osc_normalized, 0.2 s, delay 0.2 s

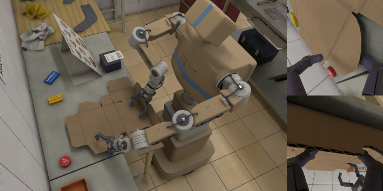R 407 -6 35, 58 15 -80, -24 97 1, 70, tips 0 -44 145, 0 43 145. L 662 117 40, 48 -57 -67, -28 62 -73, 48, tips 0 32 132, 0 -32 131. Base. Camera 728 680 1189, -28 -53 -80, -91 42 5

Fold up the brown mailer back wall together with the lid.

[0.006, 0.004, -0.065, 0.000, 0.000, 0.000, -0.11, 0.000, 0.000, 0.000, 0.000, 0.000, 0.000, -0.003, -0.001, 0.002, 0.000, 0.000, 0.000, 0.26, 0.000, 0.000, 0.000, 0.000, 0.000, 0.000, 0.000, 0.000, 0.000]
